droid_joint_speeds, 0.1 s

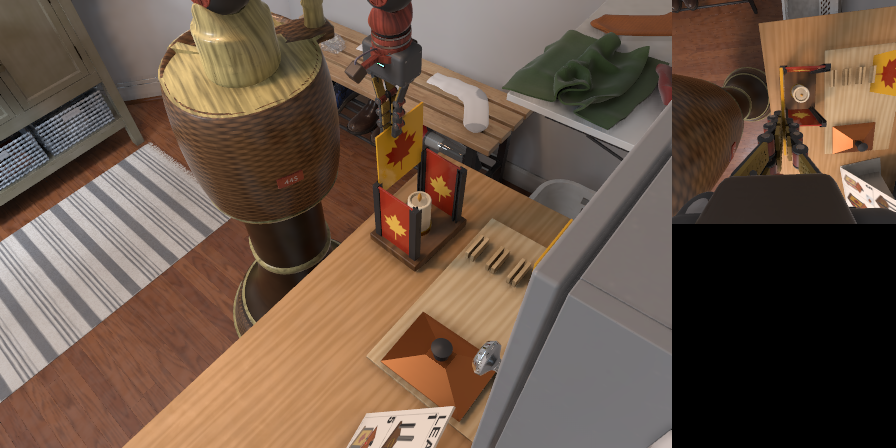R joints -33 -11 41 121 2 29 -76, 319 191 304, -1 1 -100, 95 30 -1, 3. Torso joints 381. Camera 973 -172 956, -60 20 -78, 44 89 -10

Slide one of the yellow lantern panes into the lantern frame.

[0.00, 0.26, 0.25, -0.11, 0.02, -0.39, -0.03, 1.00, 0.000]
